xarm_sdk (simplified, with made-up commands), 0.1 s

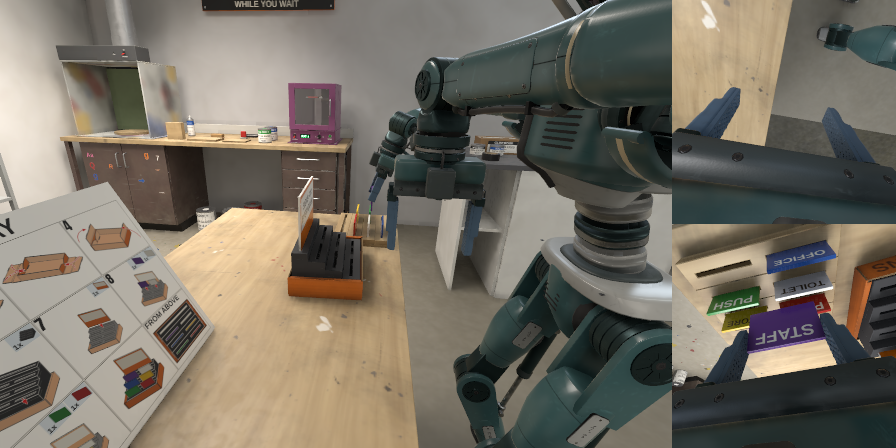R 434 -294 133, 34 1 -94, -3 100 0, 79. L 341 217 205, -1 0 -100, -100 2 1, 94. Base. Camera 416 673 399, 12 -93 -36, -99 -14 2
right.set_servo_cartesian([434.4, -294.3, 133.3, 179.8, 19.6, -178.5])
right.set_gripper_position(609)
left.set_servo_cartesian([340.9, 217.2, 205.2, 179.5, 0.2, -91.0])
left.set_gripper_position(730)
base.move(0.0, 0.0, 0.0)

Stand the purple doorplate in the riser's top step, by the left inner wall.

right.set_servo_cartesian([453.6, -237.0, 139.8, 179.7, 19.7, -178.2])
right.set_gripper_position(532)
left.set_servo_cartesian([341.1, 217.3, 205.7, 179.5, 0.2, -91.0])
base.move(0.1, -0.1, 0.0)
